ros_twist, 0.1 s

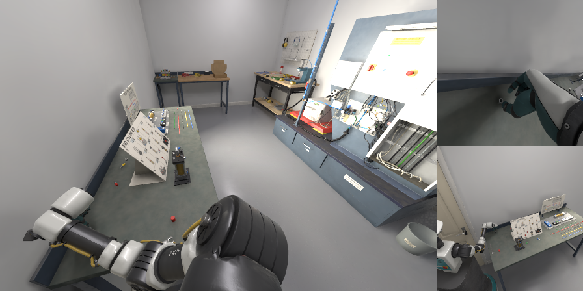R 616 -231 913, 0 0 -100, 98 -18 1, 13, tips 15 27 124, 15 67 126, 6 44 74, -10 40 66, -21 39 60. Base. Head -74 35. Camera 23 -88 1510, 21 -79 -58, -96 -27 2

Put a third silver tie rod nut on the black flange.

twist: {linear: {x: -0.001, y: 0.002, z: -0.059}, angular: {x: 0.09, y: 0.03, z: -0.08}}
gripper: {position: 0.013}
thumb: {thumb_x: 0.000, thumb_y: 0.000, thumb_z: 0.000}
index: {index_x: 0.000, index_y: 0.000, index_z: 0.000}
middle: {middle_x: 0.000, middle_y: 0.000, middle_z: 0.000}
ring: {ring_x: 0.000, ring_y: 0.000, ring_z: 0.000}
little: {little_x: 0.000, little_y: 0.000, little_z: 0.000}
cmd_vel: {linear: {x: 0.000, y: 0.000}, angular: {z: 0.00}}
head: {pan: 0.00, tilt: 0.00}
